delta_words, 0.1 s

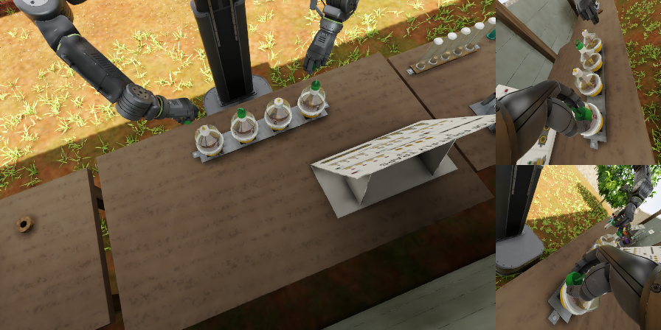R -249 700 451, 0 100 0, 85 0 53, 21, tips 12 22 105, 20 54 105, 5 55 105, -9 35 47, -18 35 43. L 149 675 607, 1 100 1, 56 -1 83, 21, tips 13 -21 104, 20 -55 105, 5 -54 105, -9 -36 47, -18 -35 43. Base. Camera 841, -8 92 38, 100 8 0

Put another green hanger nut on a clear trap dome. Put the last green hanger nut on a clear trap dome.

R right 29 up 27 near 14 ccw 7 close 15t501510497i499494498m500495498r500500500l500500500 L left 55 up 24 near 40 tipleft 1 close 15t500492498i499503499m499504498r500500500l500500500 B500500500
